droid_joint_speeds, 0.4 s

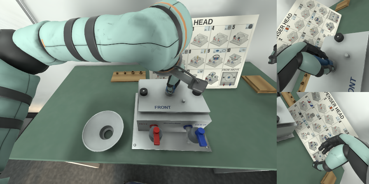R joints 108 102 -58 109 132 -87 39, 532 -313 222, 0 0 -100, 91 42 0, 31, tips 12 18 104, 20 61 105, 5 61 105. L joints 120 45 -67 113 105 -97 98, 495 -44 148, -1 1 -100, -87 49 1, 18, tips 20 -24 105, 20 -54 105, 5 -54 105. Torso joints 96. Base. Camera 263 14 383, 64 14 -75, 15 -99 -6

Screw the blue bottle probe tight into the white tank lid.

[0.00, -0.01, 0.00, 0.00, 0.00, -0.01, 0.01, 0.61, 0.000, 0.000, 0.000, 0.000, 0.000, 0.000, 0.000, 0.000, 0.000, -0.13, 0.04, 0.12, 0.00, -0.01, 0.13, -0.40, 0.98, -0.002, 0.025, 0.014, 0.002, -0.012, 0.007, -0.002, -0.012, 0.007, 0.000, 0.000, 0.000, 0.000]
